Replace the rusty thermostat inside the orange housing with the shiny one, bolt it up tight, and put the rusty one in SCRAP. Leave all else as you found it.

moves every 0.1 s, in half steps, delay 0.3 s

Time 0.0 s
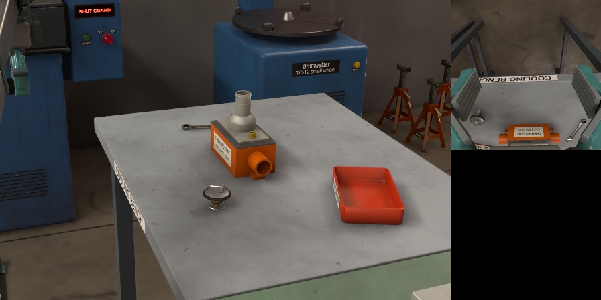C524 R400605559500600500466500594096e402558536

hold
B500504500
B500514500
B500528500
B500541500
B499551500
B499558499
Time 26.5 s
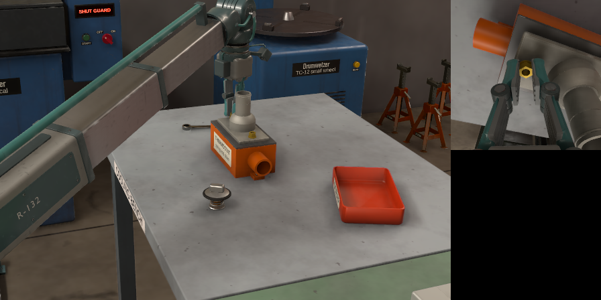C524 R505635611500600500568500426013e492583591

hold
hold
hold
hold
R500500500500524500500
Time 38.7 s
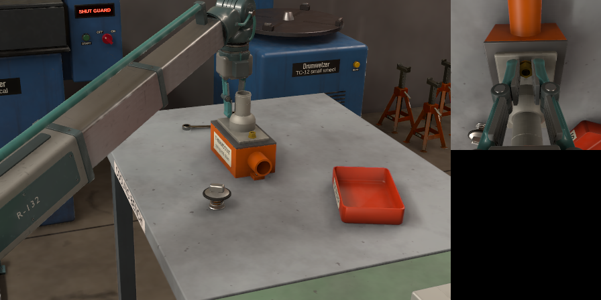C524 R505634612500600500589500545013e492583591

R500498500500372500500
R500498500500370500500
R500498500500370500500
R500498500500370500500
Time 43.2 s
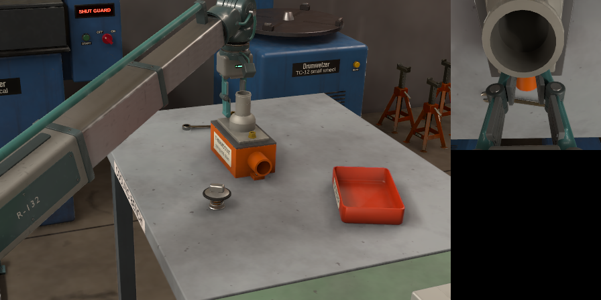C524 R505634611500600500404500473021e493583591

R500500500500630500500
R500500500500628500500
R500500500500628500500
R500500500500628500500
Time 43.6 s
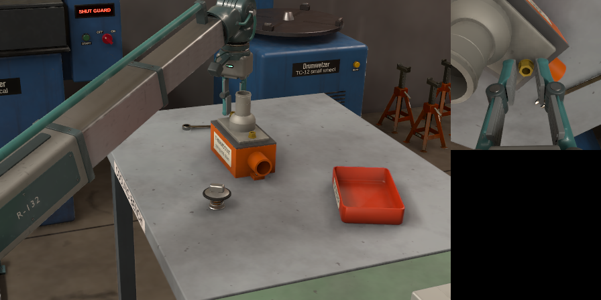C524 R505634611500600500409500542021e493583591

R500500500500630500500
R500500500500630500500
R500500500500630500500
R500500500500628500500
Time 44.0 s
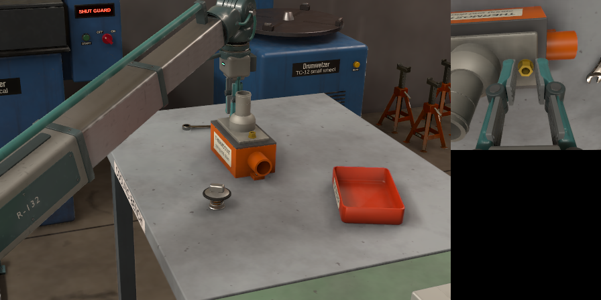C524 R505634611500600500477500597021e493583591

R500500500500628500500
R500500500500630500500
R500500500500622500500
R500500500500584500500
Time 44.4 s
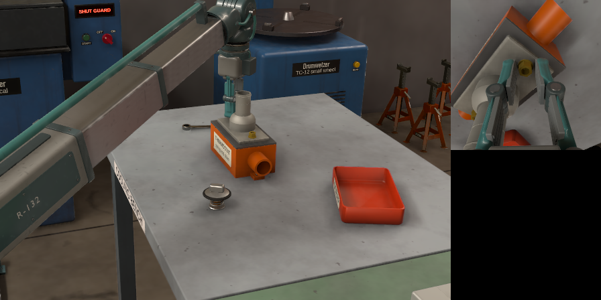C524 R505634611500600500554500584021e492583591

R499500499500542500500
hold
hold
hold
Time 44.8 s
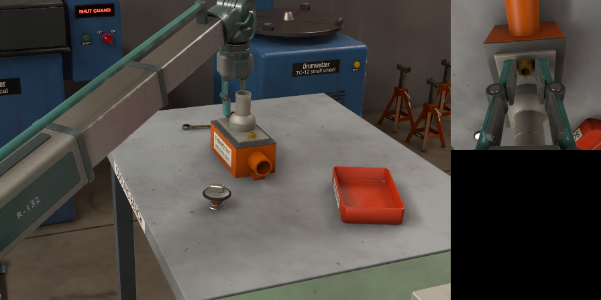C524 R505634611500600500596500527021e493583591

R501500501500500500479
hold
hold
hold
hold
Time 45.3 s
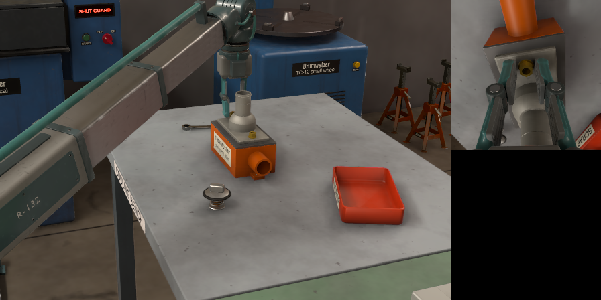C524 R505634611500600500598500522021e492583590

hold
R500500500500492500500
R500500500500454500500
R500500500500412500500
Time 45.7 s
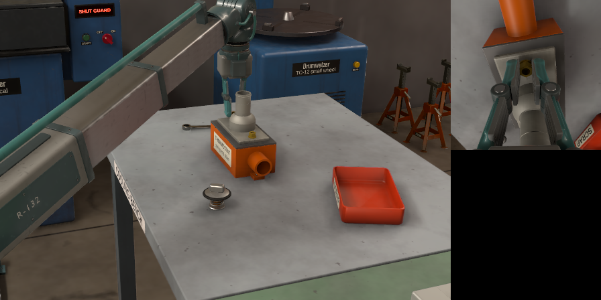C524 R505634611500600500598500521013e493583591

R500500500500384500500
R500500500500374500500
R500500500500372500500
R500498500500372500500
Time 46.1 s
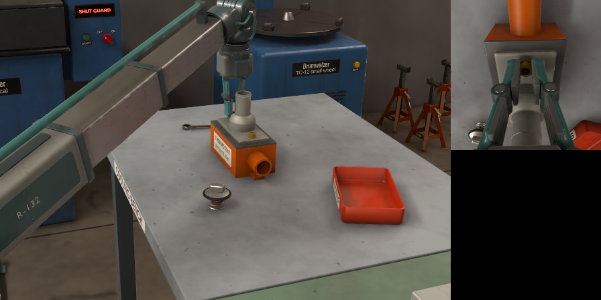C524 R505634611500600500589500545013e493583591

R500498500500372500500
R500498500500370500500
R500500500500370500500
R500500500500370500500
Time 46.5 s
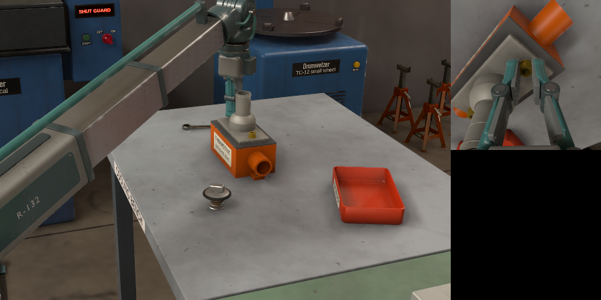C524 R505634611500600500531500595013e492583591

R500500500500372500500
R500500500500372500500
R500500500500372500500
R500500500500370500500
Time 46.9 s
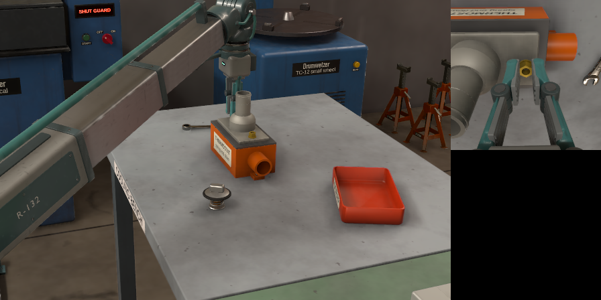C524 R505633611500600500453500588013e492582590

R500498500500370500500
R500498500500370500500
R500498500500372500500
R500500500500372500500
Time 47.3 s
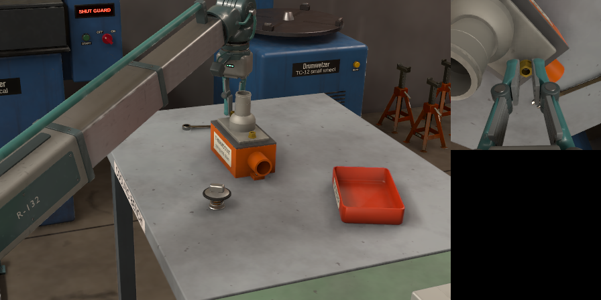C524 R505633611500600500404500527013e493582590

R500500500500372500500
R500500500500370500500
R500500500500370500500
R500500500500370500500
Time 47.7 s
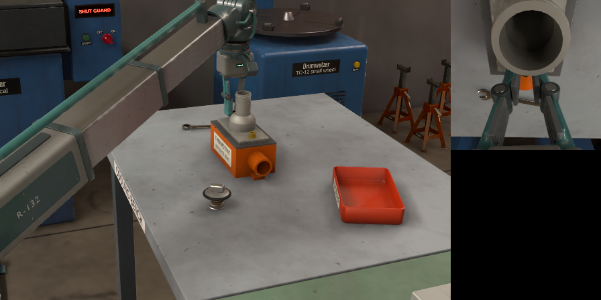C524 R505633611500600500414500450013e493582591

R500500500500372500500
R500500500500372500500
R500498500500370500500
R500498500500378500500
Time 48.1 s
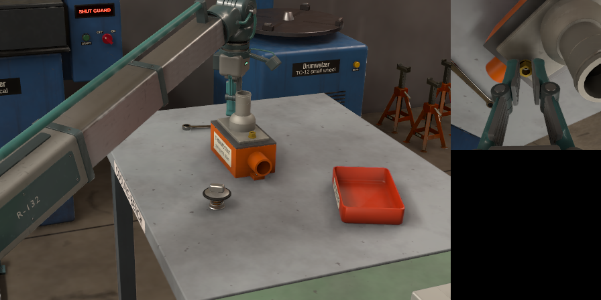C524 R505633611500600500477500403013e493582591

R500500500500416500500
R500500500500458500500
hold
hold
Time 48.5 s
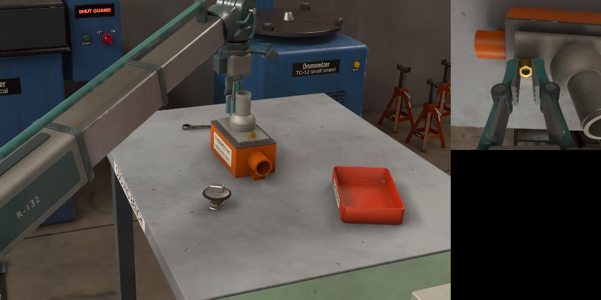C524 R505633611500600500553500415013e493582591

hold
R490482499500508500500
R479466496500518500500
R459470493500530500500
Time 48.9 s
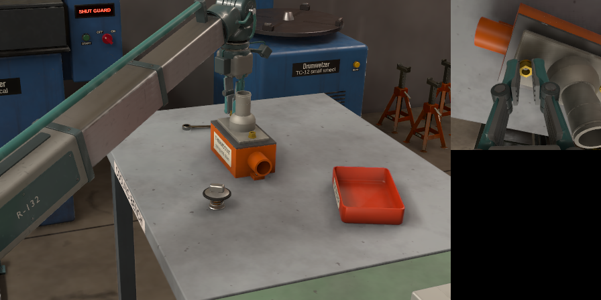C524 R505633611500600500568500427013e492582591

R442488490500536500500
R432510488500540500500
R429522488500542500500
R435534488500544500500
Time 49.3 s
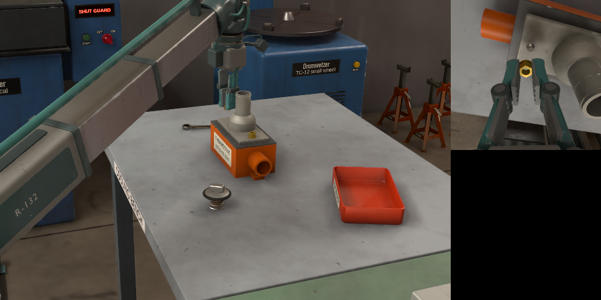C524 R500629611500600500558500419013e489578590

R439542490501544501500
R446552491501542501500
R452558491500542500500
R460564491500542500500
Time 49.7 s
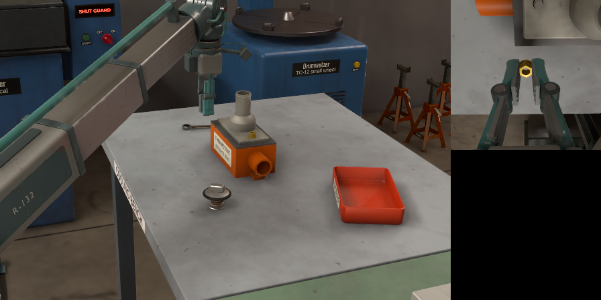C524 R488633609500600500535500406013e478581588

R467566496500542500500
R479568496500540500500
R487566499500536500500
R496552499500524500500
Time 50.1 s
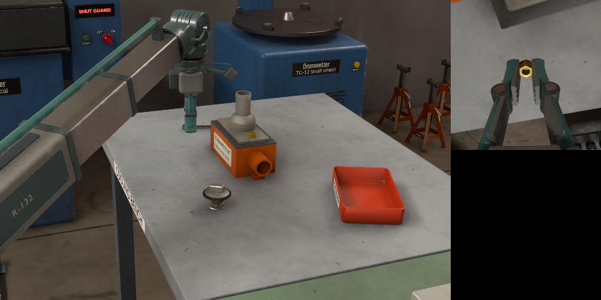C524 R479643607500600500509500400013e470590585

R497536500
R500518500
hold
R500506500
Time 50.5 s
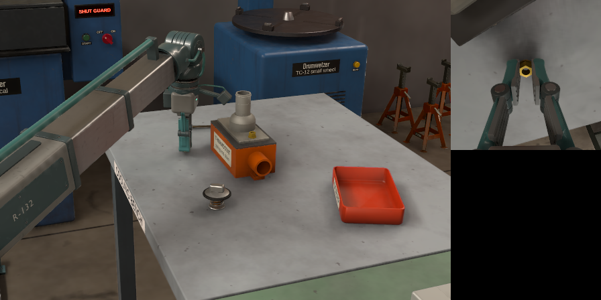C524 R477654607500600500489500401013e467601584

hold
hold
R500506500500500500512
hold
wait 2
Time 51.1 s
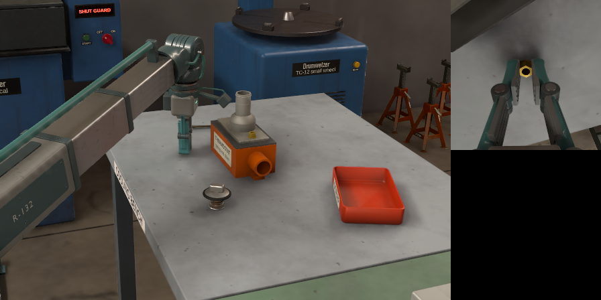C524 R477655607500600500488500401013e467602584

hold
hold
R501484501500504500500
R501458501500510500500
R504432499500522500500
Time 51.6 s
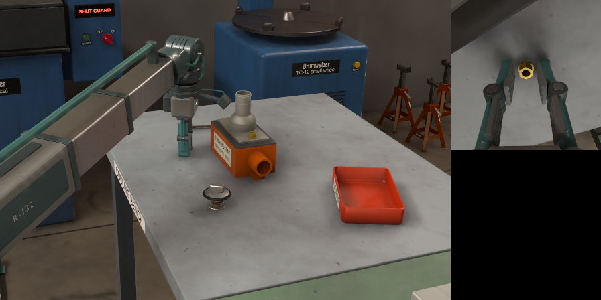C524 R477656607500600500488500401025e467603584

R507420496500532500500
R511416492500540500500
R516418490500542500500
R523420486500544500500
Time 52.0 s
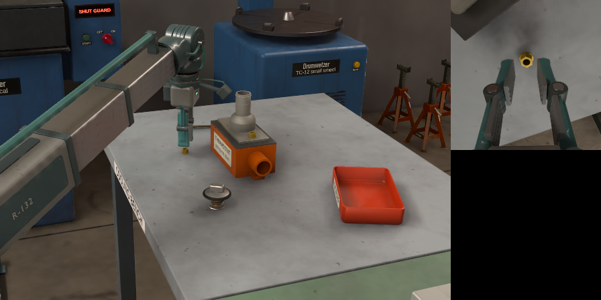C524 R477648607500600500480500402025e467598585

R528422483500544500500
R534424480500544500500
R537428477500544500500
R543432475500544500500
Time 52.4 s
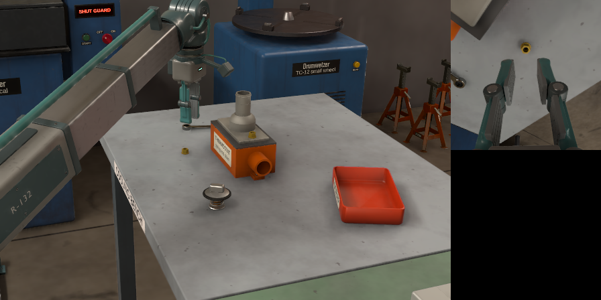C524 R481633605500600500454500411025e470584583

R548436472499542501500
R552444468499542501500
R558450465500542500500
R562458461500544500500
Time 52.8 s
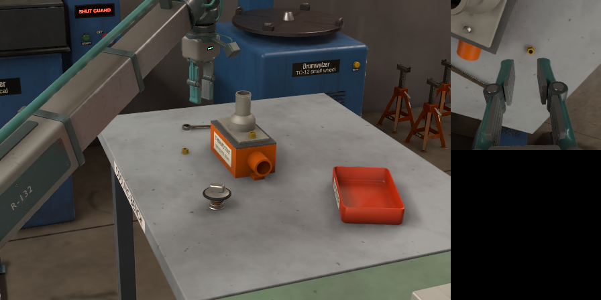C524 R488620600500600500432500427025e476572580

R567468459500544500500
R569482459500544500500
R571500458499544499500
R565522461499544499500
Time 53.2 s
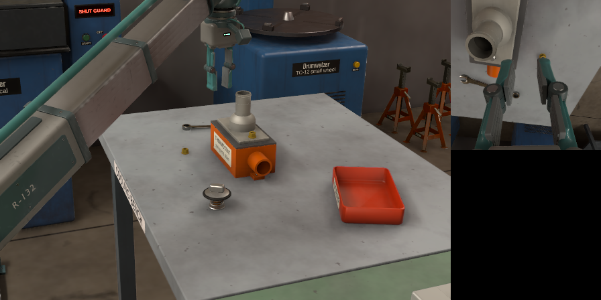C524 R498611594500600500415500448025e485564575

R555544468500544500500
R541562476500542500500
R525570486500540500500
R513560493500556500500
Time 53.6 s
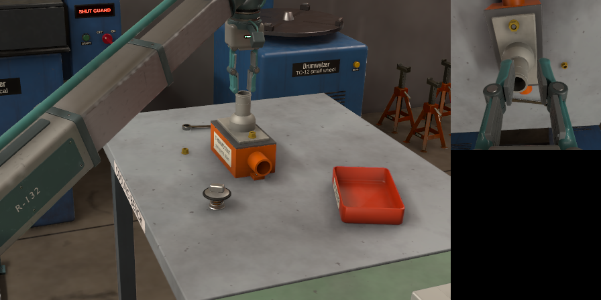C524 R510612586500600500404500474025e496563568

R504534496500588500500
R501512499500614500500
R500502500499628499500
R500500500499632499500
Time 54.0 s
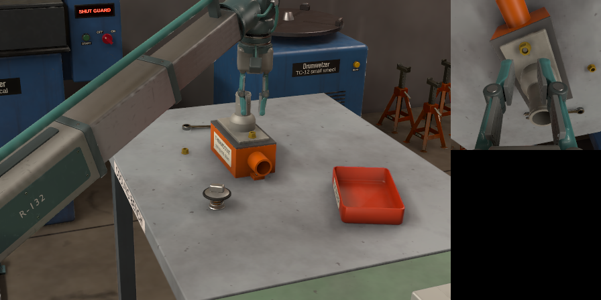C524 R515623584499600500400499505025e501573565

R500500500500634500500
R500500500500634500500
R500500500500634500500
R500500500500634500500
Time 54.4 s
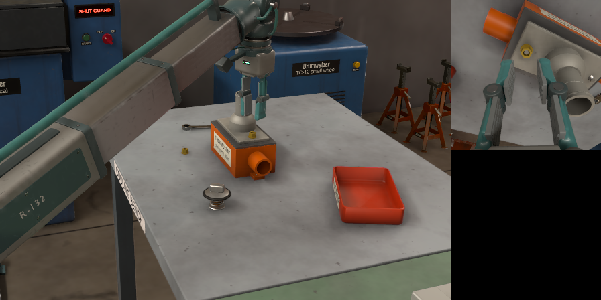C524 R515624584500600500433500574025e500574565

R500500500500634500500
R500500500500634500500
R500500500500632500500
R500500500500632500500
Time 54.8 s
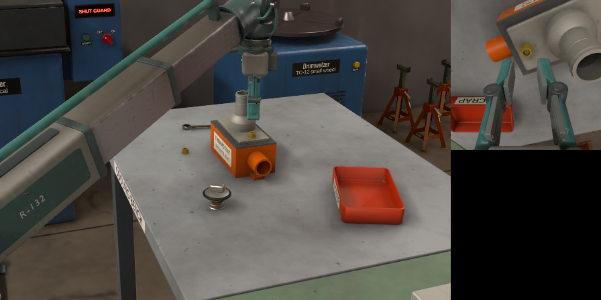C524 R515624584500600500510500599025e500574565

R500500500500634500500
R500500500500634500500
R500500500500634500500
R500500500500608500500
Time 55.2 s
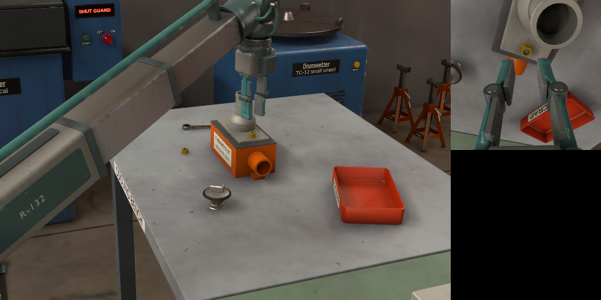C524 R515624584500600500580500560025e501574565

R500500500500564500500
hold
hold
hold
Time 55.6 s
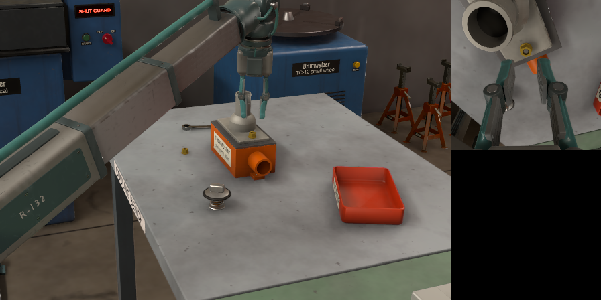C524 R515624584500600500599500489025e501574565

hold
R500524500
R499546501
R499554501
R500544503
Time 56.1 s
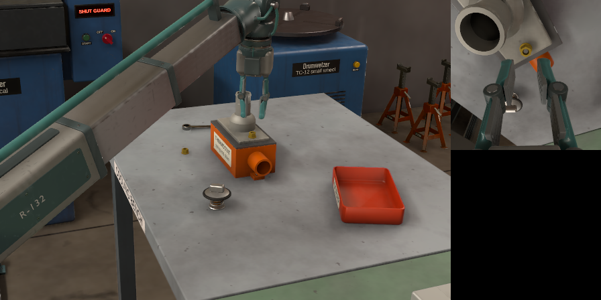C524 R515624584500600500599500483025e501574565

R500534500
R500524500
R500514500
hold
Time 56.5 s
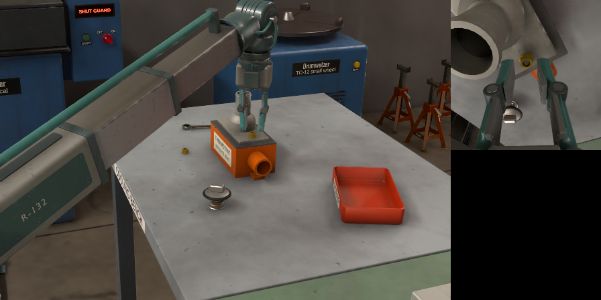C524 R515632584500600500599500484025e500582565

hold
hold
R500500500500502500475
hold
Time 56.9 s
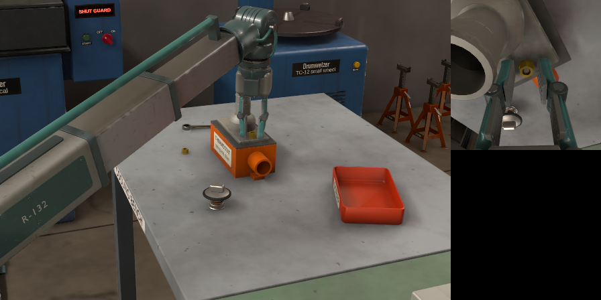C524 R515635584500600500599500484025e500584565

hold
hold
hold
hold
R500500500500492500500
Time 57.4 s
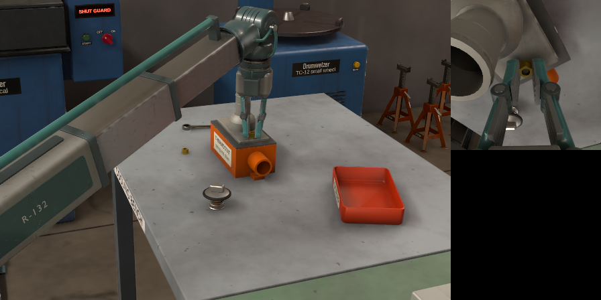C524 R515635584500600500599500483013e500584565

R500500500500456500500
R500500500500414500500
R500500500500384500500
R500500500500376500500
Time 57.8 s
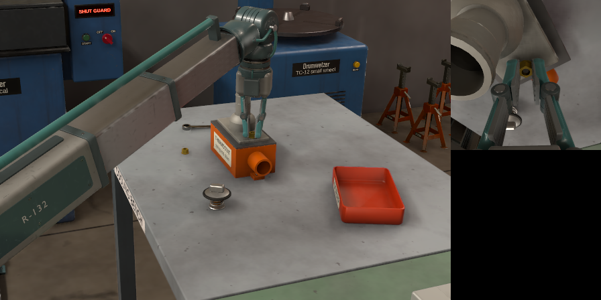C524 R515635584500600500599500486013e500584565

R500500500500374500500
R500500500500374500500
R500500500500374500500
R500500500500374500500
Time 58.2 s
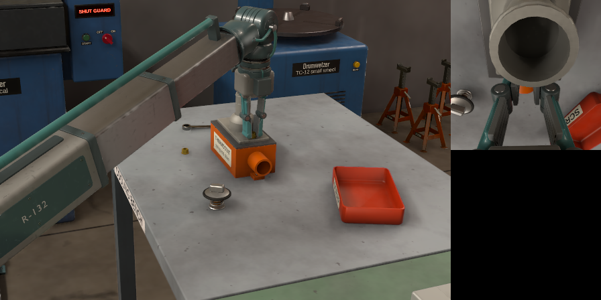C524 R515635584500600500585500552013e500584565

R500500500500374500500
R500500500500374500500
R500500500500374500500
R500500500500374500500
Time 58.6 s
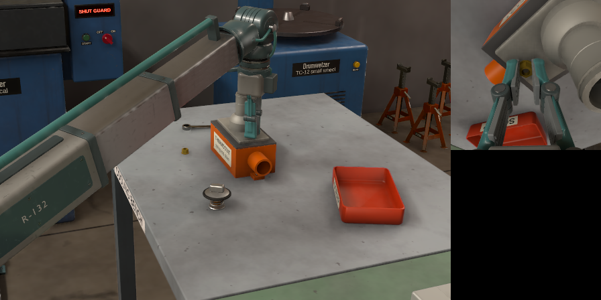C524 R515635584500600500524500597013e500584565

R500500500500374500500
R500500500500374500500
R500500500500374500500
R499500501499374501500
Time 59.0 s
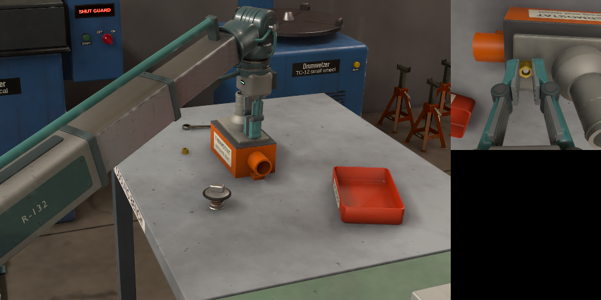C524 R515635584500600500448500585013e500584565

R499500501500374500500
R499500501500374500500
R500500500500374500500
R500500500500374500500
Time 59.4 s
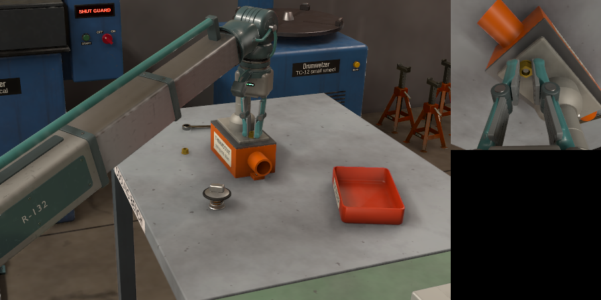C524 R515635584500600500403500523013e500584565

R500500500500374500500
R499500501500374500500
R499500501500374500500
R499500501500374500500
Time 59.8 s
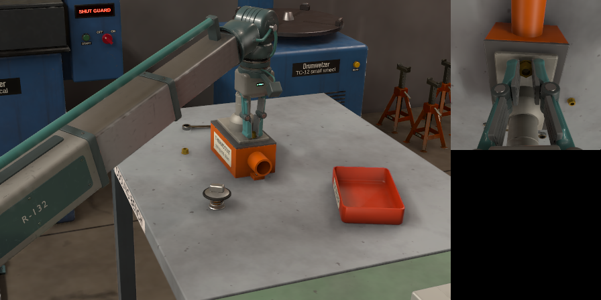C524 R515635584500600500415500448013e500584565

R499500501500374500500
R499500501500374500500
R499500501500374500500
R499500501500380500500
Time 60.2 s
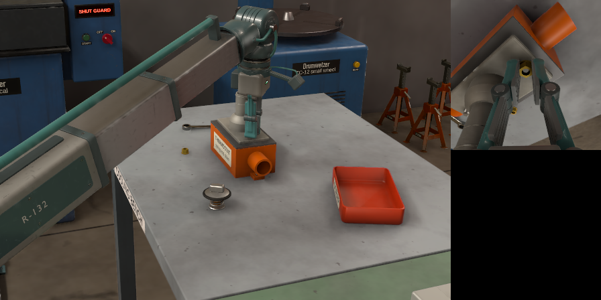C524 R515635584500600500477500403013e500584565

R500500500500416500500
hold
hold
hold
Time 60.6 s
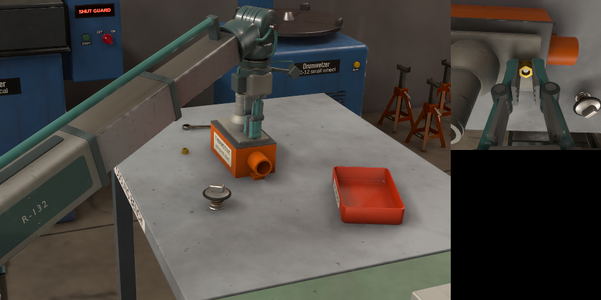C524 R515635584500600500543500410013e500584565

hold
R499500501500500500510
R499500501500500500508
hold
hold
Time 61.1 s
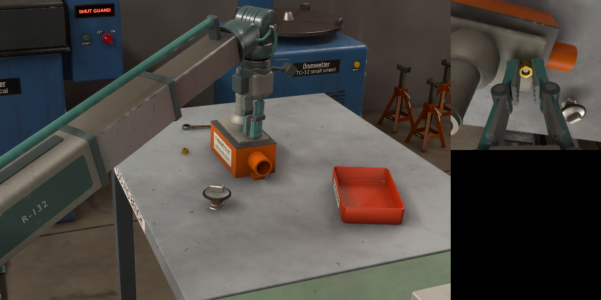C524 R515635584500600500558500419013e500584565

R501500499500524500500
R501500499500566500500
R500500500500604500500
R500500500500622500500
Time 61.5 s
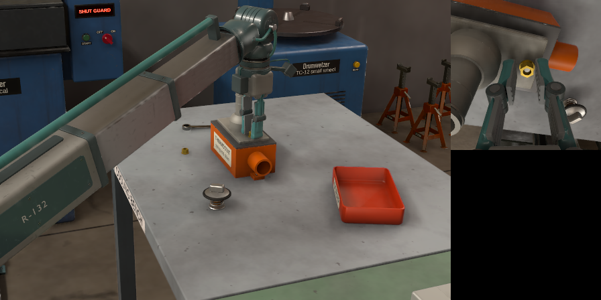C524 R515635584500600500559500419021e500584565

R500500500500628500500
R500500500500630500500
R500500500500630500500
R500500500500630500500
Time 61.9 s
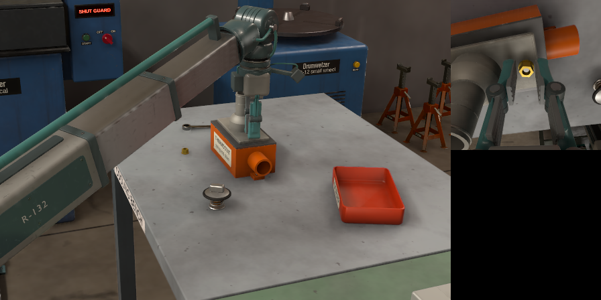C524 R515635584500600500510500400021e500584565

R500500500500628500500
R500500500500628500500
R500500500500628500500
R500500500500630500500
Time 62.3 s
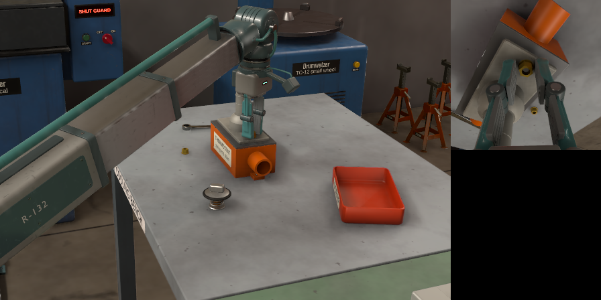C524 R515635584500600500435500424021e500584565

R500500500500630500500
R500500500500630500500
R500500500499628501500
R500500500500628500500
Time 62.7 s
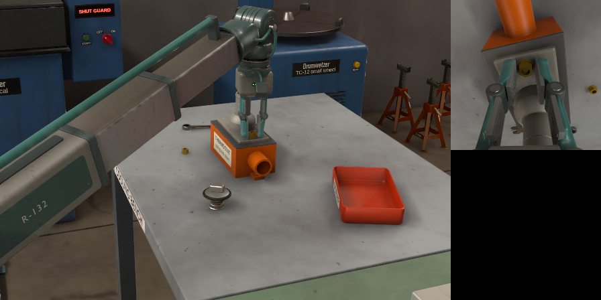C524 R515635584500600500400500494021e500584565

R500500500500628500500
R500500500500630500500
R500500500500630500500
R500500500500630500500
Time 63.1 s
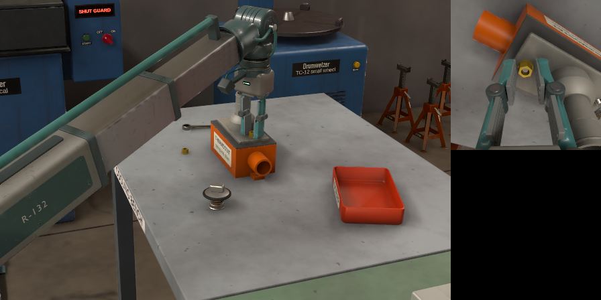C524 R515635584500600500427500568021e500584565

R500500500500628500500
R500500500500628500500
R500500500500628500500
R500500500500630500500
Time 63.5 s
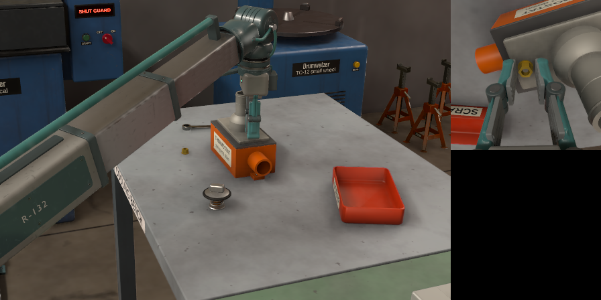C524 R515635584500600500499500600021e500584565

R500500500500630500500
R500500500500630500500
R500500500500604500500
R500500500501562499500
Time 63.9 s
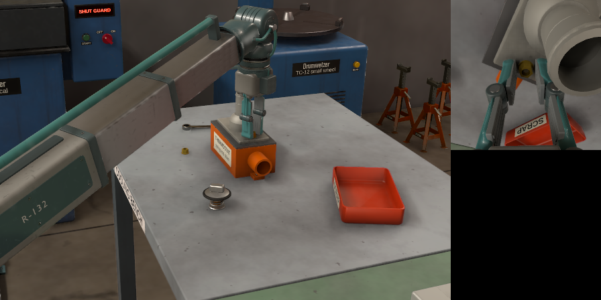C524 R515635584500600500571500570021e500584565

hold
hold
hold
hold
